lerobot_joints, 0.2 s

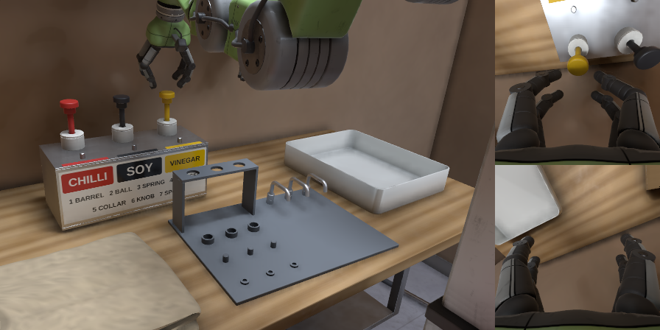R joints 3 72 12 4 146 108 75, 719 -233 257, 0 0 -100, 39 92 0, 126, tips 18 -74 147, 18 74 147, -18 74 147, -18 -74 147. L joints -10 25 58 27 37 -113 -52, 692 95 276, 29 -5 -95, 15 99 0, 48, tips 18 32 146, 18 -32 147, -18 -31 146, -18 31 146. Torso joints 820. Base. Camera -247 537 501, 74 -55 -39, -57 -82 6
{"right_j1.pos": 3.2, "right_j2.pos": 72.3, "right_j3.pos": 12.2, "right_j4.pos": 4.1, "right_j5.pos": 145.9, "right_j6.pos": 107.5, "right_j7.pos": 75.2, "right_grip.pos": 100, "right_thumb_x.pos": 18.4, "right_thumb_y.pos": -73.8, "right_thumb_z.pos": 146.7, "right_index_x.pos": 18.4, "right_index_y.pos": 73.7, "right_index_z.pos": 146.7, "right_middle_x.pos": -18.4, "right_middle_y.pos": 73.7, "right_middle_z.pos": 146.7, "right_ring_x.pos": -18.4, "right_ring_y.pos": -73.7, "right_ring_z.pos": 146.7, "left_j1.pos": -9.6, "left_j2.pos": 24.8, "left_j3.pos": 58.0, "left_j4.pos": 27.2, "left_j5.pos": 37.0, "left_j6.pos": -113.0, "left_j7.pos": -52.2, "left_grip.pos": 38, "left_thumb_x.pos": 18.2, "left_thumb_y.pos": 31.7, "left_thumb_z.pos": 146.3, "left_index_x.pos": 18.4, "left_index_y.pos": -32.0, "left_index_z.pos": 146.7, "left_middle_x.pos": -18.4, "left_middle_y.pos": -31.3, "left_middle_z.pos": 146.3, "left_ring_x.pos": -18.4, "left_ring_y.pos": 31.4, "left_ring_z.pos": 146.1, "t1.pos": 819.7, "forward.pos": 0.0, "left.pos": 0.0, "turn_left.pos": 0.0}

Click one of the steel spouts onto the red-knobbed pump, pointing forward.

{"right_j1.pos": 3.3, "right_j2.pos": 72.0, "right_j3.pos": 12.9, "right_j4.pos": 3.8, "right_j5.pos": 145.9, "right_j6.pos": 107.5, "right_j7.pos": 75.2, "right_grip.pos": 100, "right_thumb_x.pos": 18.4, "right_thumb_y.pos": -73.8, "right_thumb_z.pos": 146.7, "right_index_x.pos": 18.4, "right_index_y.pos": 73.6, "right_index_z.pos": 146.7, "right_middle_x.pos": -18.4, "right_middle_y.pos": 73.6, "right_middle_z.pos": 146.7, "right_ring_x.pos": -18.4, "right_ring_y.pos": -73.6, "right_ring_z.pos": 146.7, "left_j1.pos": -11.7, "left_j2.pos": 20.7, "left_j3.pos": 62.9, "left_j4.pos": 28.9, "left_j5.pos": 37.1, "left_j6.pos": -115.2, "left_j7.pos": -47.9, "left_grip.pos": 21, "left_thumb_x.pos": 18.2, "left_thumb_y.pos": 20.3, "left_thumb_z.pos": 146.3, "left_index_x.pos": 18.4, "left_index_y.pos": -20.1, "left_index_z.pos": 146.7, "left_middle_x.pos": -18.4, "left_middle_y.pos": -19.9, "left_middle_z.pos": 146.3, "left_ring_x.pos": -18.4, "left_ring_y.pos": 20.1, "left_ring_z.pos": 146.1, "t1.pos": 819.6, "forward.pos": 0.1, "left.pos": 0.0, "turn_left.pos": 0.0}
